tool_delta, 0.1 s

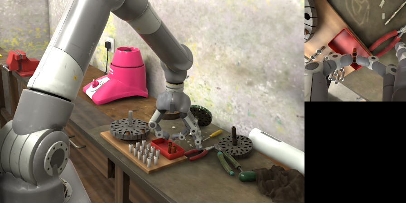R 90 546 1096, 0 100 0, 99 0 -14, 6, tips 0 -18 159, 30 99 175, 0 11 160, -30 98 175. Camera 611, 2 35 94, 100 -5 0

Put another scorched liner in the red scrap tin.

R504496475500500501512t500494500i500511493m500509500r500512493
